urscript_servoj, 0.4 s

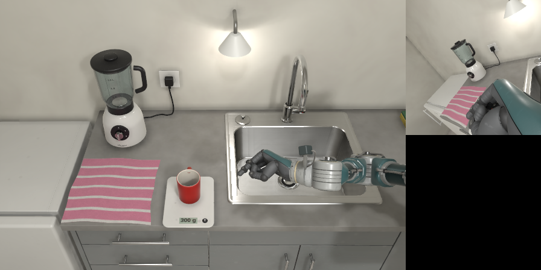R joints 20 47 -12 133 -1 -87 128, 558 -294 1207, 90 20 -38, 22 -98 0, 0, tips 21 45 81, 17 48 125, 6 43 74, -10 40 67, -22 39 60. Torso joints 804. Camera 637 427 1998, 3 -74 -67, -100 -2 -2
servoj([0.3432, 0.8290, -0.2033, 2.3189, -0.0109, -1.5207, 2.2329])
rq_move(255)
set_thumb([0.021, 0.045, 0.081])
set_index([0.017, 0.048, 0.125])
set_middle([0.006, 0.043, 0.074])
set_ring([-0.010, 0.040, 0.067])
set_little([-0.022, 0.039, 0.060])
set_torso([0.804])

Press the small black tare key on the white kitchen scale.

servoj([0.3233, 0.7684, -0.3483, 2.1293, -0.1536, -1.5277, 2.2373])
set_thumb([0.022, 0.045, 0.081])
set_index([0.018, 0.048, 0.124])
set_middle([0.006, 0.043, 0.075])
set_ring([-0.010, 0.040, 0.066])
